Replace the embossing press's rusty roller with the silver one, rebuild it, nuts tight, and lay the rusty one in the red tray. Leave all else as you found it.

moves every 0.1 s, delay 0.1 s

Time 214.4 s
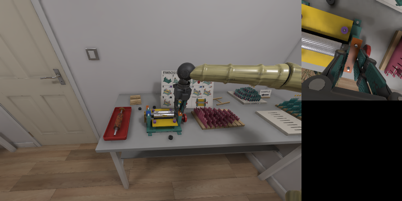C533 R542598372500600500600500506021e646533313

hold
hold
hold
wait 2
R498487501500494500500
R494476504500486500500
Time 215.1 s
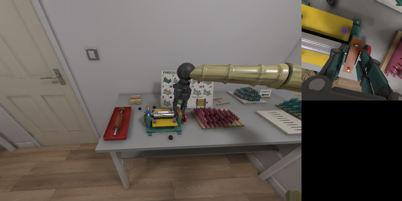C533 R542597372500600500600500507035e646532313

R481478513500471500500e484496515
R469486522500457500505e474500528
R464492527500451499500e468501533
R463495527500449499500e466503533
R462498527500449500500e466507532
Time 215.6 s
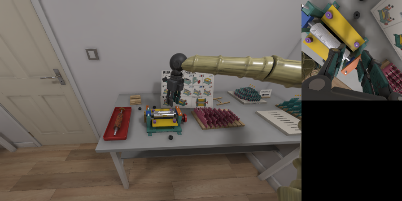C533 R528588382501600500571500570040e632531326

R462499528500450501500e466508531
R463502527501450500500e466510529
R464505526501449500500
R464510526500450500500
R465515526500449500500
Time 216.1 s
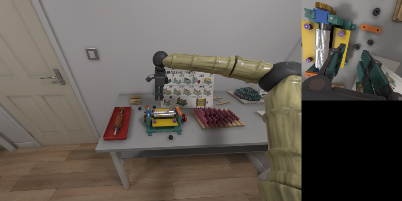C533 R508589397500600499483501598040e612537342

R469523523501449500500
R473530520501449501500
R479536516501450501500e482529517
R486541511501450500500e489532514
R492541506501455500500
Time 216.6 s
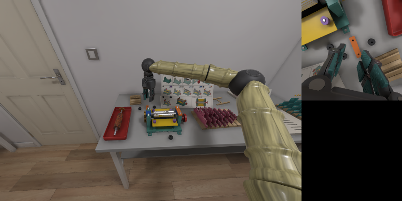C533 R493604408500600499409501541040e599551353

R496536503501464500500
R498526501500476500500
R499512500500489500500
hold
hold
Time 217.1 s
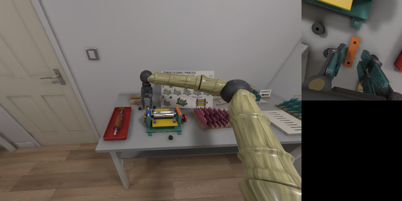C533 R491619409501600500400501494040e598558355

hold
R500500500500500500500
R501500500
hold
hold
hold
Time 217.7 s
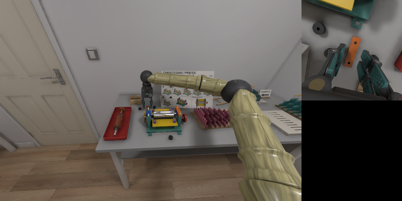C533 R491618409501600500400501494040e598558354

R499504499
R499508499
R500510500
R500510500
R500509499
R500506499
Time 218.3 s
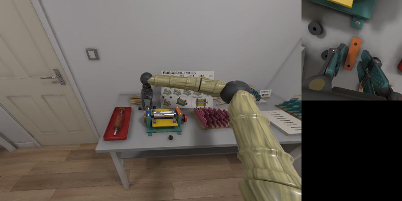C533 R491623409501600500400501494040e599560355

R500502500
hold
R499500500500500500477
hold
hold
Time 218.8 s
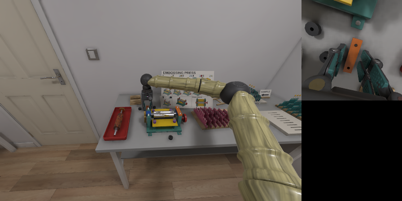C533 R491624409501600500400501494033e599561355

hold
hold
R500500500500500500494
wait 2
R500486499
R500471499
R500457497
R500450494e500479495
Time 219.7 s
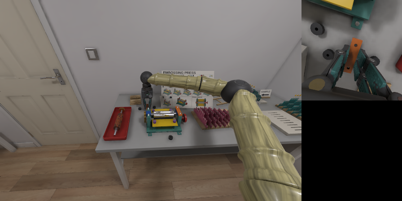C533 R491618409500600500400500494021e599557354

R500446489e501478494
R501448483
R502453472
R502463461
R503478453
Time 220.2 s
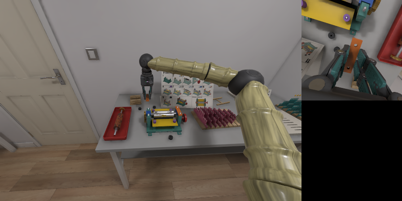C533 R492588398500600500400501494021e602542349

R505492447
R504504447e519500491
R504510451
R502516467
R501518484
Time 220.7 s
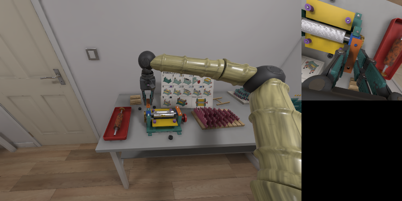C533 R494586373501600501400501494021e611540344

R500513494
hold
R499500499
hold
hold
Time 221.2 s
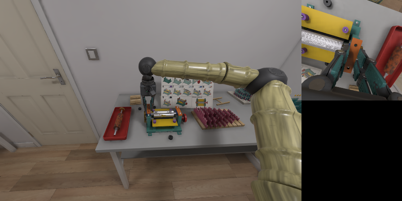C533 R495591369501600500400501494021e612542344

hold
R500501500
R500504500
R499507500
R499508500
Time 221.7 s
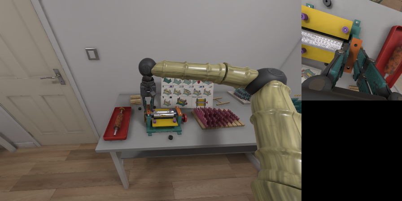C533 R495593369501600500400501494021e612542344

R500509500
R500509500
R500508500
R500507500
R500504499
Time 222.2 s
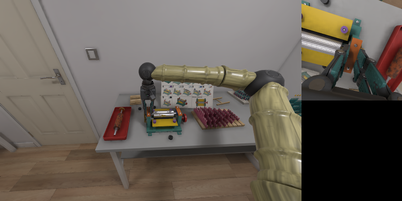C533 R495598369501600500400501494021e612544345

R500502500
hold
hold
R500503500500499500513
hold
hold
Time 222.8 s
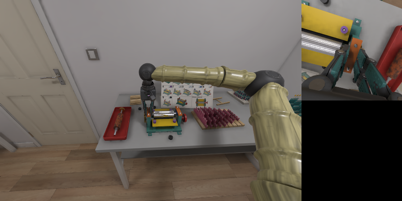C533 R495598369501600500400501494022e612545345

hold
R499502500
hold
hold
R499490502500503500500
R501478507500506500500
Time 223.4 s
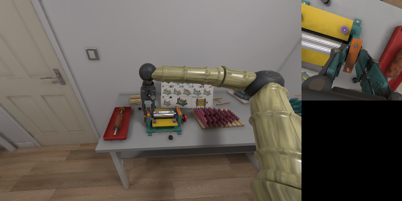C533 R495598369500600500400500493034e613545345

R505476523500513500500e498491498
R510483539500520500503e497495500
R512491551500524500500e496497501
R513497553501525500500e493499503
R512505552501525499500
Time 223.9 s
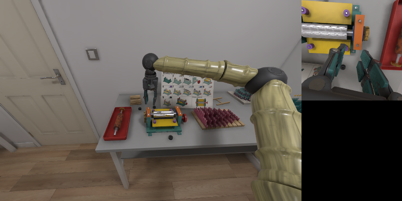C533 R498589385500600499403500523037e611541344

R512514550501524499500
R510527544501524500500
R508539534501525500500
R506547523501525500500
R503549513501523500500
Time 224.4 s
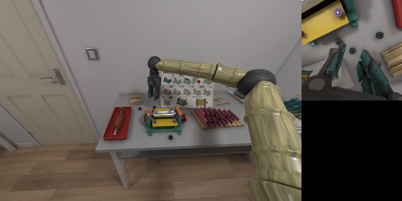C533 R504599410500600499424501565038e607545348

R501542506501517500500e501519505
R500530502501511500500
R500516500501506500500
hold
R499500499
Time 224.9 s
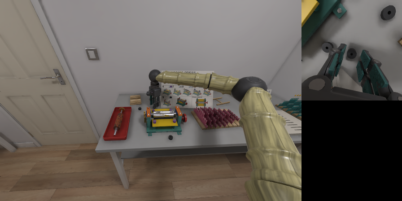C533 R505619414501600500445500584038e607553350

hold
hold
hold
R499503499
R498507499
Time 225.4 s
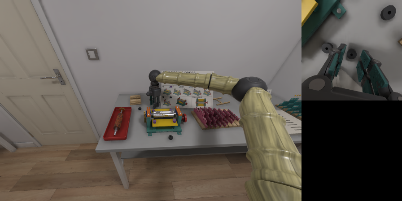C533 R505619414500600500445500584037e607553350

R499510499
R500510499
R500508499
R500504500
R500502500
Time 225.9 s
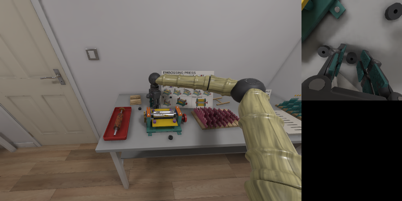C533 R505624413500600500445500583038e607555350

R500500500500500500463
hold
hold
hold
hold
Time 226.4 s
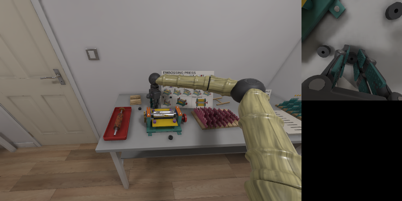C533 R505624414500600500445500583021e607555350

hold
R499487500500494500500
R499473499500487500500
R499459496500474500500
R498451493500462500500
R497448487500457499500e500486496
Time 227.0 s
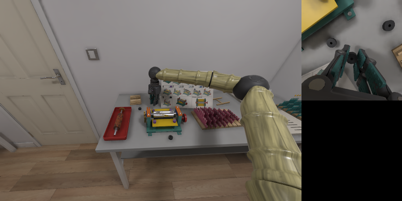C533 R505611412500600500423500563021e607551349

R496451479500456499500
R494458470499455500500
R492464461499455500500
R490478453499456499500
R489489449499455499500
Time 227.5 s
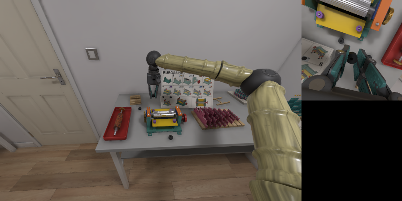C533 R501586394500600501403500475021e611543345

R489497447499455500500e507505498
R489502446499455500500e506510500
R489508449499457500500e503511502
R490512454499461500500e501511503
R493515468499471500500e500513504
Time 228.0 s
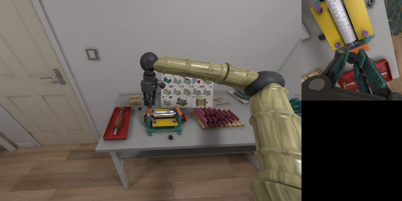C533 R496587368500600501447501415021e613545345

R497517484499481500500
R499512494499491500500
R499505498
hold
hold
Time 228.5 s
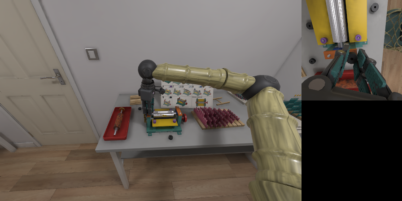C533 R495593362500600500469500405021e613550346

R500502500
R500504500
R500506500
R500506500
R500504500
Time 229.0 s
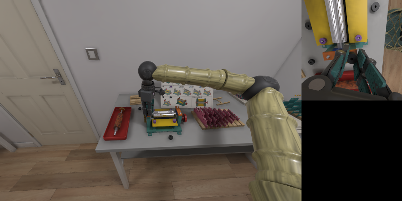C533 R495595362501600500469500405021e614551346

R499502499500503500500
R499502499500522500500
R499502499500542500500
R499502499500551500500e501488496
R499502499500552501500
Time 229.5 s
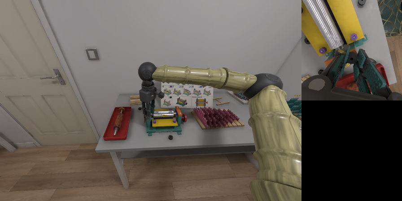C533 R495595362501600500433501426021e614548345

R499502499500553500500
R499502499500553500500
R499502499500552501500e501488495
R499502499500553501500
R499502499500552501500
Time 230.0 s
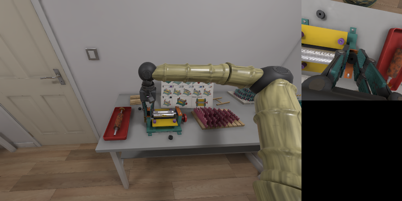C533 R495595362501600500401500517021e614540342

R499502499500552501500
R499502499500553501500e499486494
R498502499500553501500
R498502499500553501500
R498502499500553501500
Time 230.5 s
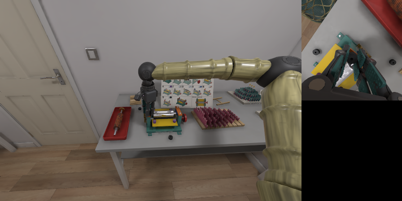C533 R495595362501600500469500595021e612529338

R498502499500553501500e498484493
R498502499500553501500
R498502499500553501500
R498502499500552500500
R498502499500552500500e494481491
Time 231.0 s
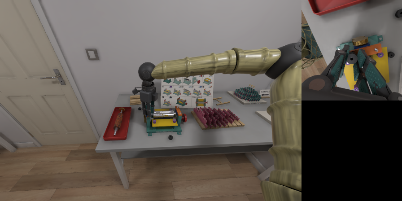C533 R495595362500600500556500583021e611520334

R498502499500553501500
R498502499500553501500
R498502499500554500500
R498502499500554500500
R498502499500556501500e489477487
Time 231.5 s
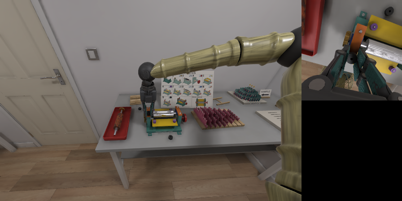C533 R495595362501600500600499497021e607508328

R498502499500555500500
R498502499500555500500
R498502499500556500500
R498502499500556500500
R498502499500551500500e481476484
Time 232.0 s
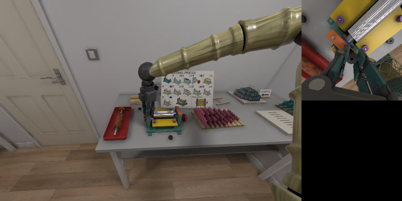C533 R495595362501600500538500407021e596490318

R498502499500532500500
hold
hold
hold
R498502499500500501513
R498502499500495501500
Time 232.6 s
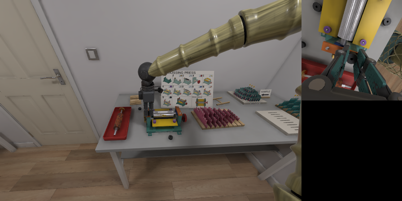C533 R495595362501600500511500401021e593487315

R498502499500476500500
R500500500500457500500
R501500501500449500500
R500500500500447500500
R499500499500446500500
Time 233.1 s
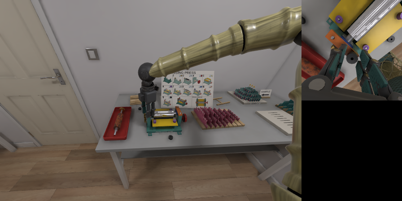C533 R495596362501600500569499428034e601498322

R500500500500447500500
R500500500500447500500e514528516
R500500500500447500500
R500501500500447500500
R500500500500447500500
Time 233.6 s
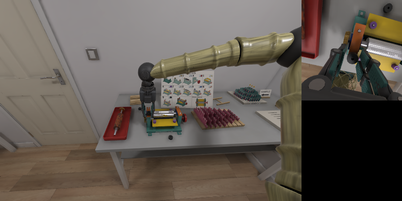C533 R495596361500600500598500521034e608512330

R499500500500447500500
R499500500500447500500
R500500500500447500500e507524511
R500500500500448500500
R500501500500447500500
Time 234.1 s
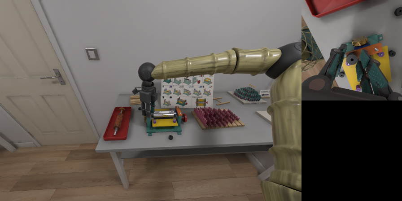C533 R495595362500600500542500591034e612522335

R500500499500447500500
R500500499500447499500e503520508
R500500500500449499500
R499500501500450500500
R499499500500450500500
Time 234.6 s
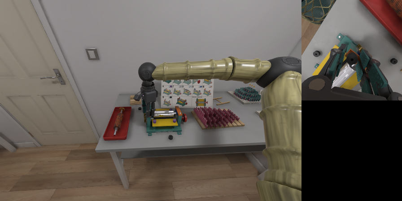C533 R495595362500600500439500579034e614534340

R500500499500449500500e501518507
R500500500500449500500
R500501500500449499500
R500500500500449499500
R499500499500450500500e500517506
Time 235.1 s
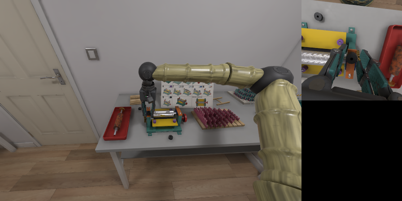C533 R495595362500600500400500503034e614541343

R500500500500450500500
R500500500500449500500
R499499500500450500500e499515505
R500500500500470500466
R500501500500510500500
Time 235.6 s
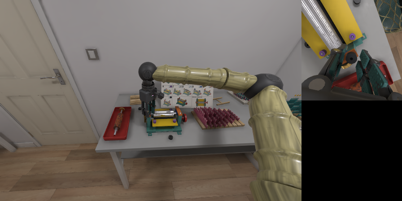C533 R495595362500600500445500416034e614550346

R500500499500541500500
R499500499500551500500
R499499499500552500500e499486496
R499499499500553500500
R499499499500553500500
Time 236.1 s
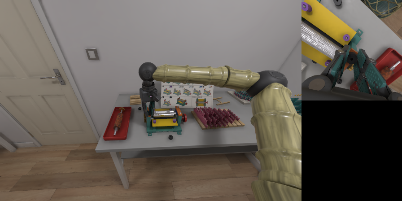C533 R495595362500600500405500469021e614544344

R499499499500553500500
R499499499499552500500e498485495
R499499499500552500500
R499499499500552500500
R499499499500552500500e498484494
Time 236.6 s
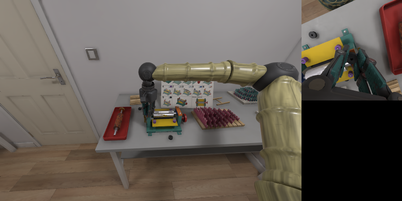C533 R495595362500600500423500564021e614535340

R499499499500552500500
R499499499500552501500
R499499499500552501500
R499499499500552500500
R499499499500553500500e495482492
